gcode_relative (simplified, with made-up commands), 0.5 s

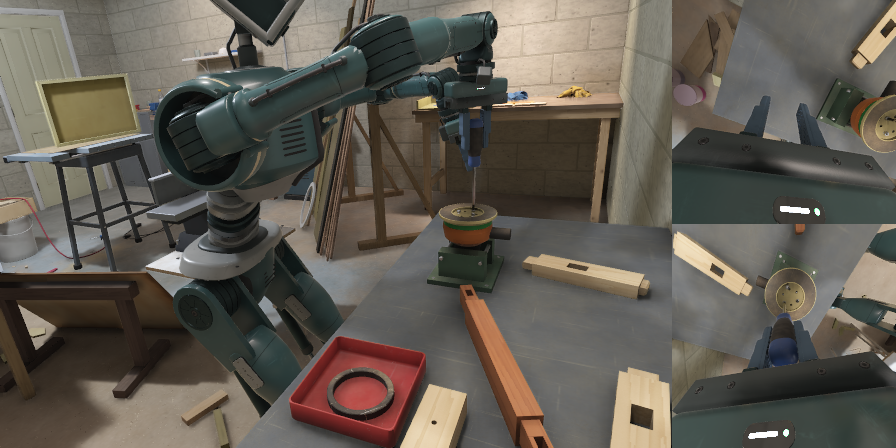R 460 89 1047, 0 0 -100, -92 -40 0, 28. L 450 294 955, 31 1 -95, -1 -100 -2, 38. Base. Camera 468 -843 1227, -31 89 -34, 95 29 -10

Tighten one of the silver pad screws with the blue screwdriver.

T1 G91 G1 X-1.2 Y0.0 Z-0.2 A0.1 B0.1 C-59.7 S0.2
